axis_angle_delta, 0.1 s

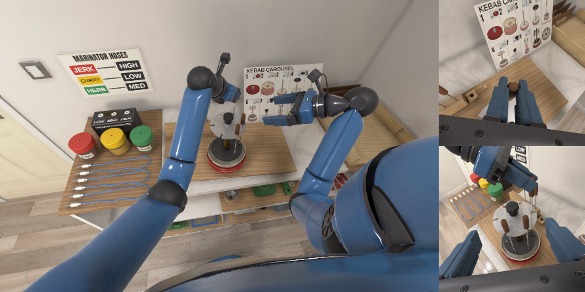R 476 -331 1278, 62 61 -49, 70 -71 0, 94. L 624 -261 1248, 41 -63 -66, -84 -54 0, 15. Base. Camera 100 -24 1709, 56 -19 -81, -32 -95 0

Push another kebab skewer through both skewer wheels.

right position: 0.0 0.0 0.0
left position: 0.0 0.0 -3.6; gripper: 0.6
base: 0.0 0.0 0.0
